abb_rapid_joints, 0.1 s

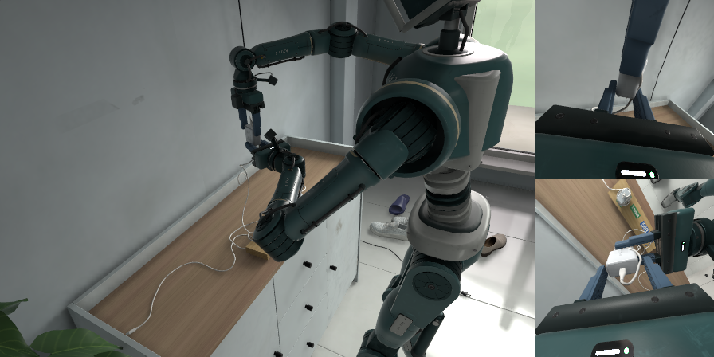R joints 104 -2 -105 54 -70 87 167, 545 27 362, 0 -1 -100, -91 40 0, 64. L joints 43 33 -74 109 -40 -46 -90, 544 20 307, 91 -41 0, -41 -91 2, 29. Torso joints 485. Base. Camera -104 895 809, 49 -71 -50, -84 -53 -8
T_ROB_R: MoveAbsJ [104.3,-1.9,-104.9,53.8,-69.7,87.2,167.0], vmax, fine, tool0;
T_ROB_R: g_MoveTo 64.1;
T_ROB_L: MoveAbsJ [42.8,33.2,-74.2,109.1,-40.0,-45.6,-89.6], vmax, fine, tool0;
T_ROB_L: g_MoveTo 28.6;
Set_torso [485.1];
Set_base [0.0,0.0,0.0];

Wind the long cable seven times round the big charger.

T_ROB_R: g_MoveTo 24.1;
T_ROB_L: g_MoveTo 0.0;
